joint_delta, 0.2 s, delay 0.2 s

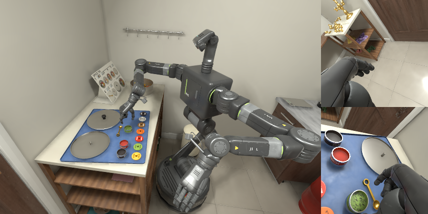R joints 91 46 -102 118 50 -63 70, 465 -130 104, -1 0 -100, 97 23 -1, 42, tips 15 8 124, 14 86 125, 6 43 74, -10 41 66, -21 40 60. L joints 81 97 -80 124 62 -65 53, 378 454 167, 0 0 -100, -94 -34 0, 96, tips 15 12 123, 21 -106 124, 4 -106 125, -13 -107 122, -28 -104 102. Torso joints 329. Base. Camera 620 681 747, -37 -75 -55, -91 41 5

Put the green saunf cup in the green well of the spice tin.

R470489491483463525508501t500500500i500500500m500500500r500500499l499500499 L500500500499500501500500 B500500500
